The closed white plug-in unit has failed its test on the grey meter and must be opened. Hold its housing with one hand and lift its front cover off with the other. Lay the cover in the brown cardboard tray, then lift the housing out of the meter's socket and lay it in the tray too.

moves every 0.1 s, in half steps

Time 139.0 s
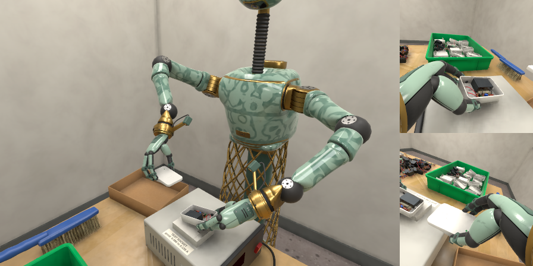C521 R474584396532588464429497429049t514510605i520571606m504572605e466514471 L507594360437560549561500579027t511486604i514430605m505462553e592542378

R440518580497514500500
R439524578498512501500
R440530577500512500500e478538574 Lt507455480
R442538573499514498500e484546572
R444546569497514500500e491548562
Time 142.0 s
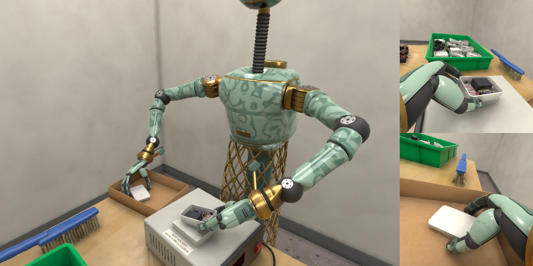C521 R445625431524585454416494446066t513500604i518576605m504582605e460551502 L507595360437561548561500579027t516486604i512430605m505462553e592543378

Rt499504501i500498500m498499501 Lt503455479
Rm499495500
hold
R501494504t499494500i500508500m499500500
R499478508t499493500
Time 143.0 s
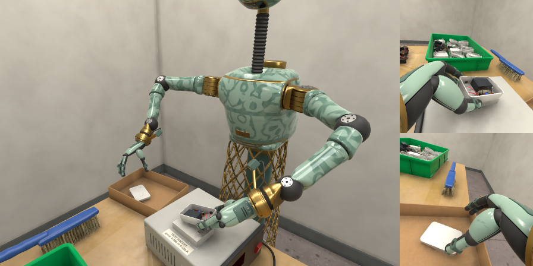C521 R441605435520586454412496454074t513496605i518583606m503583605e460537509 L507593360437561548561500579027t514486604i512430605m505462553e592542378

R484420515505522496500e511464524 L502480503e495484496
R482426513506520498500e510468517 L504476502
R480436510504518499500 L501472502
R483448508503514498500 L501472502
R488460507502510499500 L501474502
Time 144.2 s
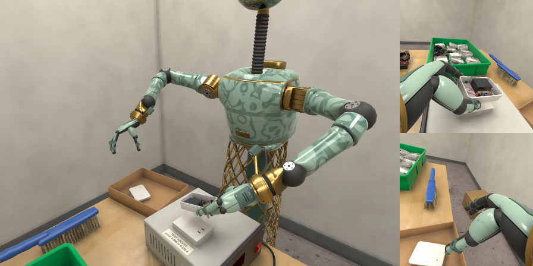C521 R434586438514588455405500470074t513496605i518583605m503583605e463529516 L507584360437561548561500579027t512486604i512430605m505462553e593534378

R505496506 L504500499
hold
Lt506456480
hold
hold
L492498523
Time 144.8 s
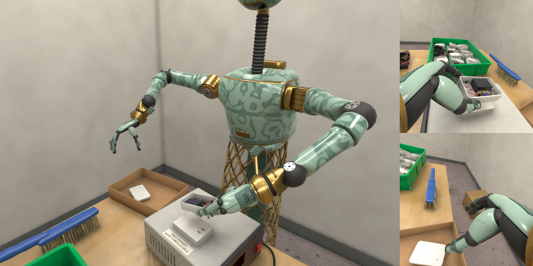C521 R435586438514588455405500470074t513496605i518583605m503583605e464529517 L507585360437561548561500579027t512486604i512430605m505462553e593534378

L479494546
R504498505 L466492565496504498500
L460492580494506495500
L456496588494506492500
L454500589494506492500
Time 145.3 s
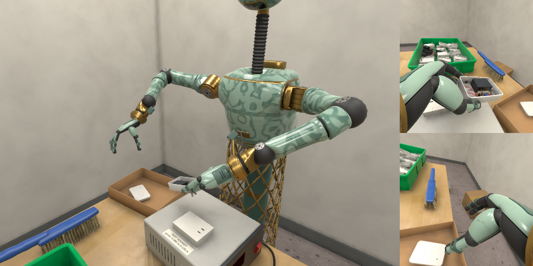C521 R435586439514588455404500470074t513496605i518583605m503583605e464530517 L496583380442566548564500577027t512486604i512430605m505462553e587531378

L453506588491508492500
L453510588491508492500
L456516585492508493500
L460522583494508492500
L462528579494508492500t507456480
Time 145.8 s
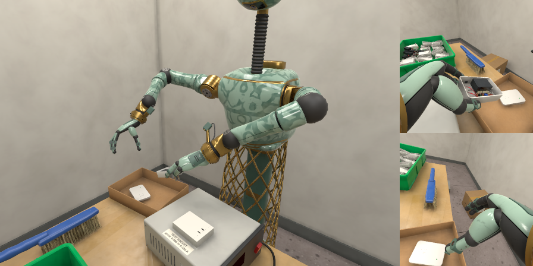C521 R435586439514588455404500470074t513496605i518583605m503583605e464529517 L483588404451574547569500572027t512486604i512430605m505462553e568530382

L464534572492508493500
L470540563492506493500
L474546555494504495500e445536534
L479550546496504495500e457542532
L485550536496504495500e464540532
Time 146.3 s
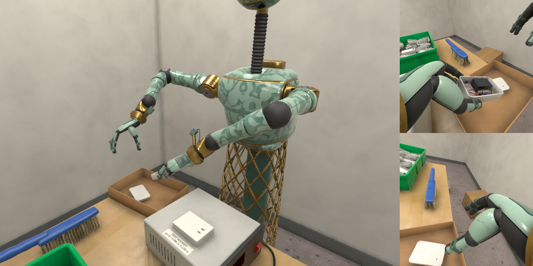C521 R435586439514588455405500470074t513496605i518583605m503583605e463529517 L474601420459579544573500568027t514486604i512430605m505462553e552538391

L489550528
L494550522
L498548514
L499546508
L500540507500502500500
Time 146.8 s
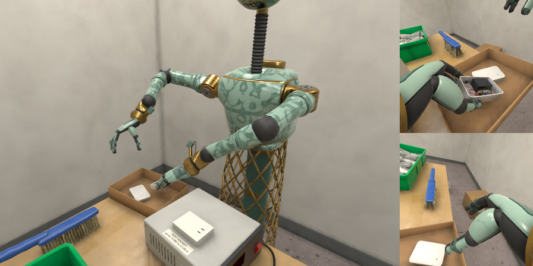C521 R435586439514588455405500470074t513496605i518583605m503583605e463529517 L472615424460580544574500568027t514486604i512430605m505462553e547549397

L502534503
L504530502
L504526502
L503520500
L503516500
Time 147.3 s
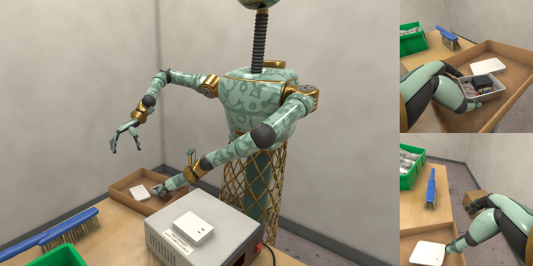C521 R435586439514588455405500470074t513496605i518583605m503583605e463529517 L471622425460580545574500567027t514486604i512430605m505462553e547556400

hold
hold
hold
L503502500t501475493i503528494
Lt500499500i500501500
Lt500501500i500498500
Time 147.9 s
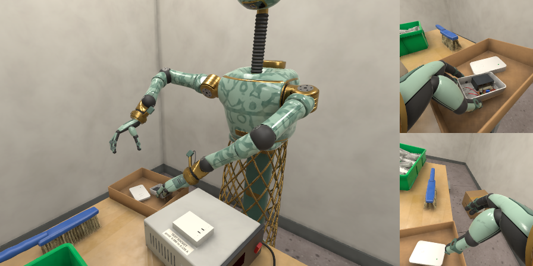C521 R435586439514588455405500470074t513496605i518583605m503583605e463529517 L471623425460580545574500567029t515487604i512430605m505462553e547557401

Lt500502500i500497500
Lt500503499i500497500
Lt500509499i500494500m500500502
L506498501t499508500m500503504
Lt498504500i500499500m500502506
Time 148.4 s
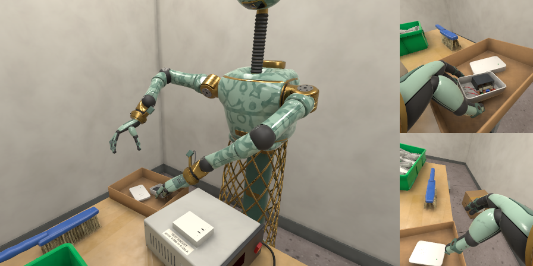C521 R435586439514588455405500470074t513496605i518583605m503583605e463529517 L471623425460580544574500567040t514495604i512423605m505463554e547557401

L506488498t498507500i500494500m500501506
L510470493t499507500m500500505
L515450486i501496500m500499504
L520430483
L526416478
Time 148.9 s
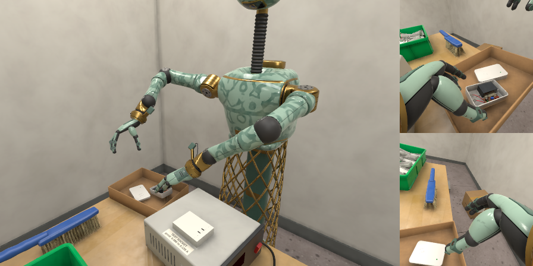C521 R435586439514588455405500470074t513496605i518583605m503583605e463529517 L474612422460580544574500567050t513503604i513418605m505464562e549547395

L530410473e528424464
Re499502498 L533412470500500500500
L538418467
L539428468
L536440471
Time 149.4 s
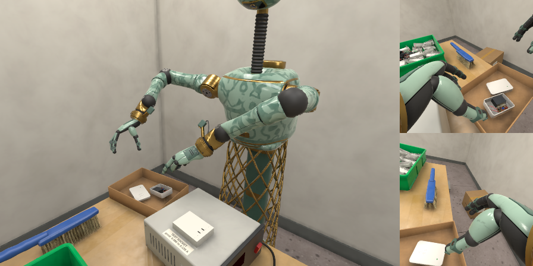C521 R435586439514588455405500470074t513496605i518583605m503583605e464530517 L483589413460580544574500568050t513503604i513418605m505463562e560526386

L529454476
L521468482
L514480489
hold
hold
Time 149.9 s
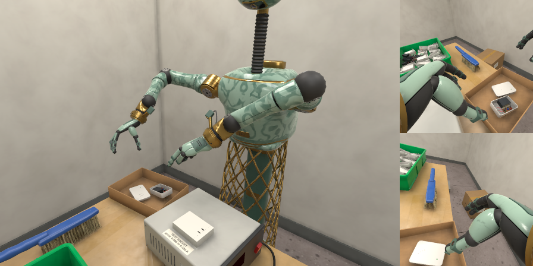C521 R435586439514588455405500470074t513496605i518583605m503583605e464530517 L487581409460580544574500567050t513503604i513418605m505463562e566518385

L503500500
hold
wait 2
L504500499
hold
hold
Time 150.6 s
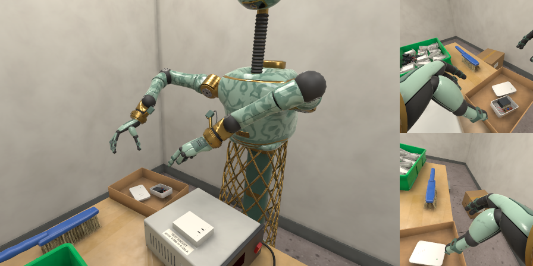C521 R435586439514588455405500470074t513496605i518583605m503583605e463530517 L488581409460580544574500567050t513503604i513418605m505463562e566518385

hold
hold
hold
hold
hold
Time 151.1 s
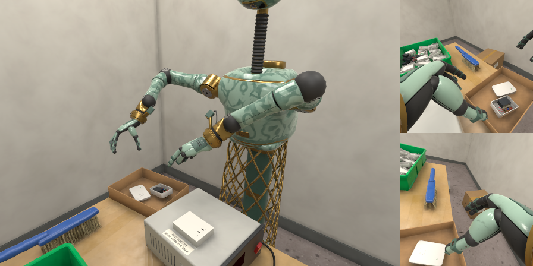C521 R435586439514588455405500470074t513496605i518583605m503583605e463530517 L488581409460580544574500567050t513503604i513418605m505463562e566518385

done
